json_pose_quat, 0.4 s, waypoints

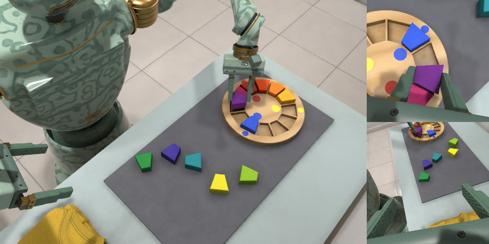R 444 -187 1012, 8 77 -63, 100 -6 5, 110. L 467 343 835, 35 -34 -87, -70 -71 -1, 43. Base. Camera 825 -171 1600, -43 36 -83, 64 77 0
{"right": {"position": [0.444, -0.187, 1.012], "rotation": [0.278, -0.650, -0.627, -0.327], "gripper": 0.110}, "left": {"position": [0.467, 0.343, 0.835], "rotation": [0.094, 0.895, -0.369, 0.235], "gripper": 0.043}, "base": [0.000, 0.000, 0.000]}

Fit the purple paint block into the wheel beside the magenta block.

{"left": {"position": [0.466, 0.343, 0.814], "gripper": 0.035}, "base": [0.000, 0.000, -0.001]}
